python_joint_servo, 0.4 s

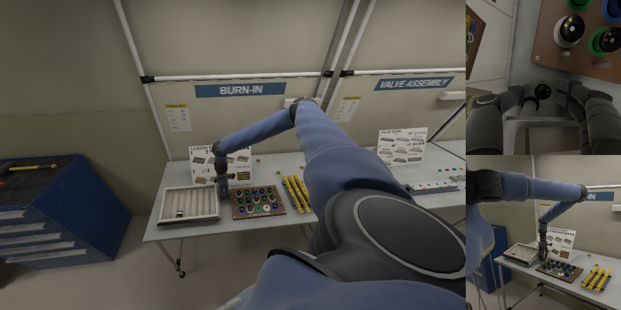R joints 84 52 -118 101 -59 -10 -22, 676 -379 28, -1 0 -100, -94 34 1, 43, tips 0 -33 177, 15 32 178, -15 32 178. Torso joints 922. Base. Camera 127 -60 888, 62 -45 -64, -59 -81 0
arm.servo_j([1.475, 0.899, -2.061, 1.770, -1.032, -0.166, -0.388])
arm.gripper.move(0.043)
arm.move_thumb(0.000, -0.033, 0.177)
arm.move_index(0.015, 0.032, 0.178)
arm.move_middle(-0.015, 0.032, 0.178)
torso.move(0.922)
base.move(0.000, 0.000, 0.000)

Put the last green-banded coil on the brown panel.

arm.servo_j([1.471, 0.894, -2.059, 1.759, -1.027, -0.163, -0.392])
arm.gripper.move(0.042)
arm.move_thumb(0.000, -0.032, 0.177)
arm.move_index(0.015, 0.030, 0.178)
arm.move_middle(-0.015, 0.030, 0.178)
